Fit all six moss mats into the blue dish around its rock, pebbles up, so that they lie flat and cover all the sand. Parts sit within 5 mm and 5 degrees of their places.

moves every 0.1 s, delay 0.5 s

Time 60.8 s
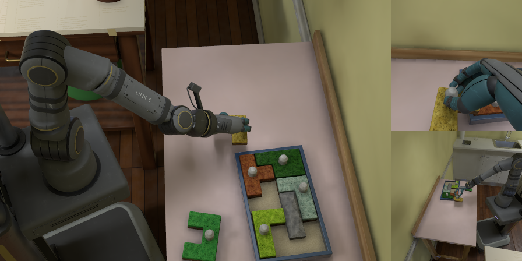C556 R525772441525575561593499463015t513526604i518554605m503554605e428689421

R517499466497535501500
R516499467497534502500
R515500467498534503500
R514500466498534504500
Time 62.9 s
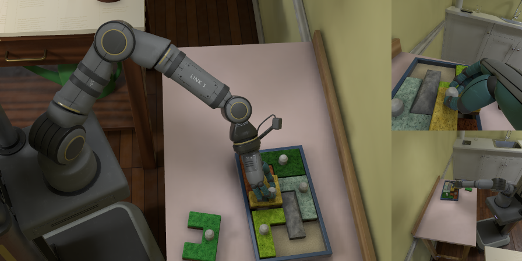C556 R544782399554583485479496402015t513526604i518554605m503553604e455715457

R500502500
R500503500
R500504500
R500506500
R500507500
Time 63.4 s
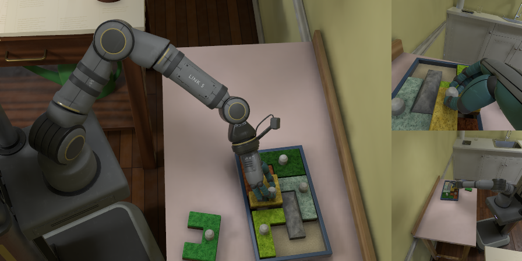C556 R544782399556582486481496402015t513526604i518554605m503553604e454715458

R500508499
R500508499
R500507499
R500507500
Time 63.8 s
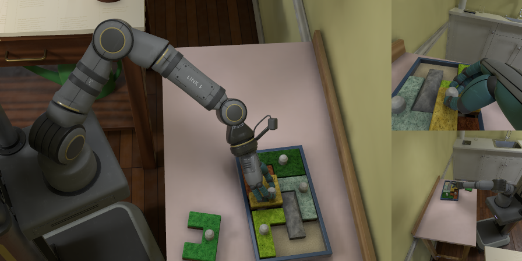C556 R544783399557581487482496402015t513526604i518554605m503553604e454715458

R500506500
R501506500
R501505499t500513496
R500504499
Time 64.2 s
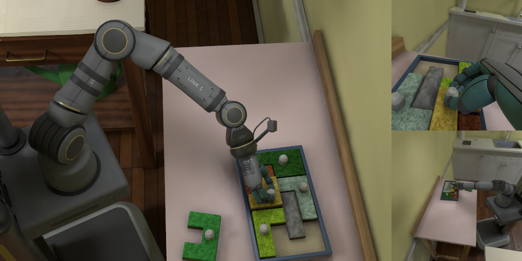C556 R544785399557581487482496402015t513526604i518554605m503553604e454716459

hold
hold
hold
Rt500508498i500494499m501497499
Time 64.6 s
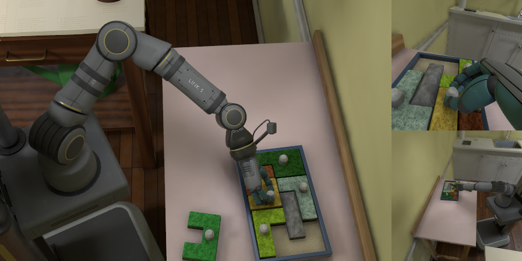C556 R544788399557581487482496402015t513526604i518554605m503553604e455718459

Rt500510497i500493498m501496499
Rt500512497i499491498
Rt500513496i499490497
R501500500t500507498i500495499m500498499
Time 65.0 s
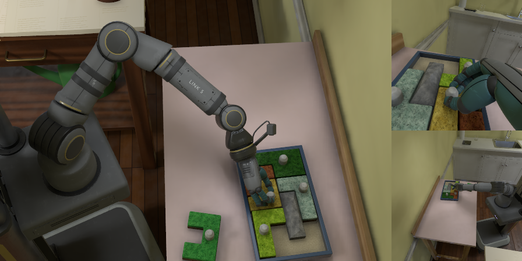C556 R544788399557581487482496402015t513526604i518554605m504554604e455718460

Rt500500499i501500500m500500499
R501499500t500499500i500501500m500501500
Rt500498500i500502500m500502500
Rt500498500i500502500m500502500
Rt500497500i500503500m500503500
R500495499t500494500i500505499m500505500
R500489499i500504500m500504501
R499480496500497500500t500495500i500504500m500504501
R496472491500492500500t500493500i500506500m500507500
R491471483501484500500m500506500
R485477474501476500500
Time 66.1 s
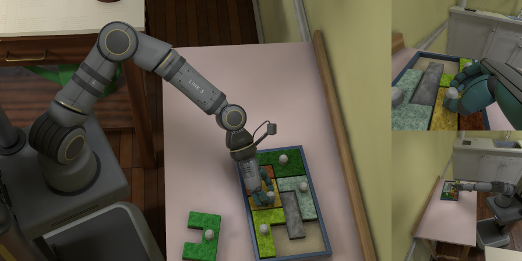C556 R544788399557581487482496402023t512522604i518558605m504557604e455718459

R479486468501470500500
R475494467501467500500
R472498470501468500500
R471500474501470500500
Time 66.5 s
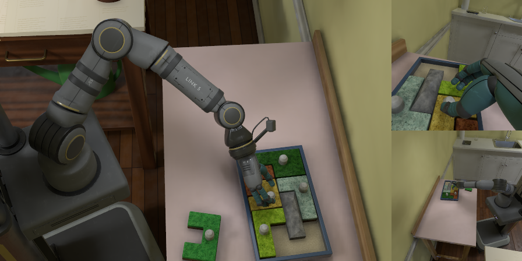C556 R543782398558581490487496401037t512515604i518564605m504564605e453714458

R471501478501473500500
R472501482501476500500
R471500483501478500500
R469500484501478500500
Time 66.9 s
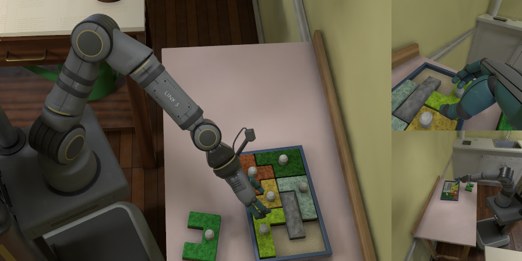C556 R537777388558581509519497402041t512512604i518566605m504566605e447702447

R463503483501475500500e487496475
R455509482501472501500e502501486
R454517484501473502500
R462523488501479502500
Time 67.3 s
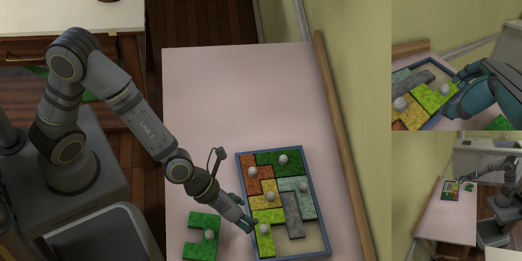C556 R527778382552581527548499412041t512512604i518566605m504566605e440692427

R475524493501486501500
R488521497
R496515499
R499509499
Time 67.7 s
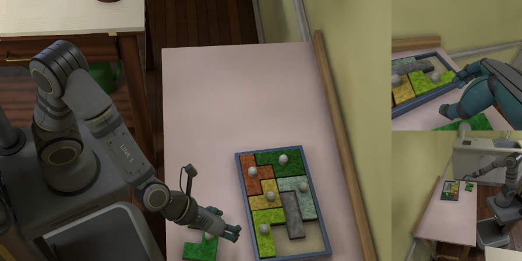C556 R515779376543581540570498428041t512512604i518566605m504566605e435690416

hold
hold
R501500500
hold
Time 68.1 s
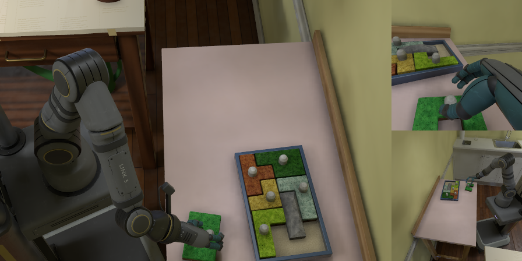C556 R507786374536581547580500440041t512512604i518566605m504566605e444693415

hold
R501503501
R501507501t500503500i499497500m500498500
R501509501t500509500i499492500m500492500
R501508500t500512500i500488500m500488500
R501505500500499501500t500511500i500488500m500488500
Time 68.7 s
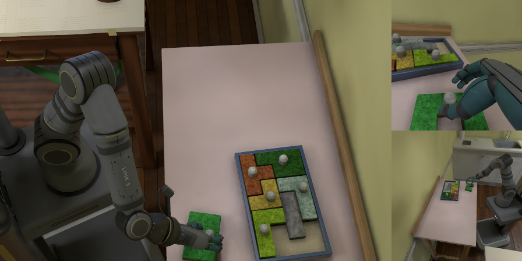C556 R506788374535581548580500441041t512512604i518566605m504566605e447695415

Rt500510500i500490500m500490500
Rt501502500i500499500m500500499
R500500501500500500500t501507498i500497498m500500499
Rt501512495i499493497m500498498
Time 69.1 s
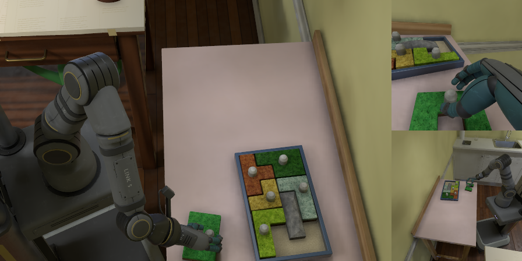C556 R506790374535581547580500440031t512517604i517561605m504562605e449695415

Rt501512496
R501497500t501513496i499490497m500494498
R501492500
R501483500i500490497m500495499
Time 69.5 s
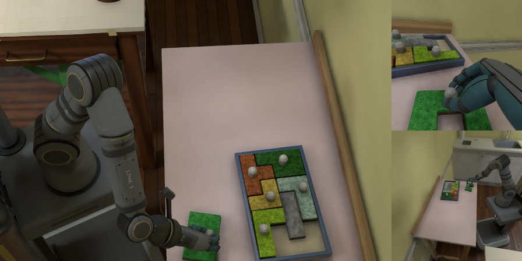C556 R507790374534581548581500441018t513523605i518554606m504554605e451696415

R502474500500501500500
R507464499500505500500
R515459499500511499500
R528462498501520499500
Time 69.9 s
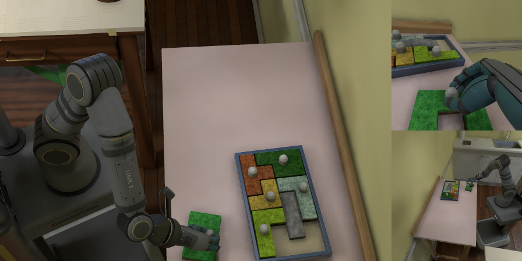C556 R506790374535581548581500441015t512525604i517554605m503553604e450696415

R539469498501528498500
R546480498501533498500
R547490499501534498500
R546497500500534499500
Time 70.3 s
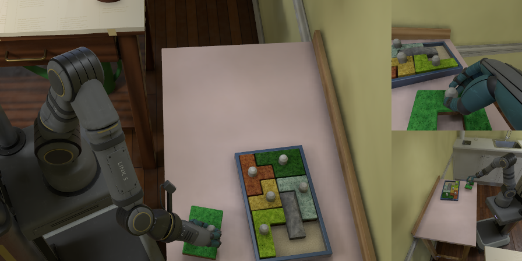C556 R508782374536581547579500439015t512525604i518553605m503553605e442692415

R546500500500533500500
R547500500499533501500
R548500500499533501500
R547500501499532502500e546528527
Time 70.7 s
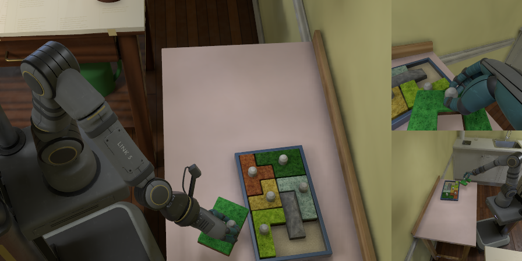C556 R520772372550580534558499418015t512525604i518553605m503553605e431689415

R544501501499530502500e544530517
R539502500499527503500e541530508
R535504500499524503500
R532506500500522503500
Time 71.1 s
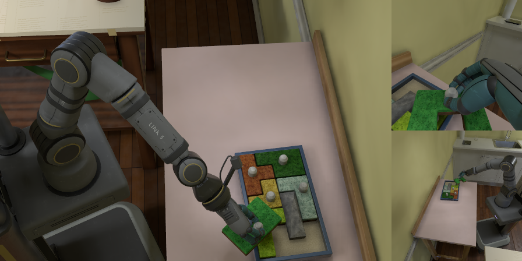C556 R535771371559580514524499403015t512525604i518553605m503553605e442693425

R529510499500520503500
R524515499501517502500
R518520500501513502500
R511522500
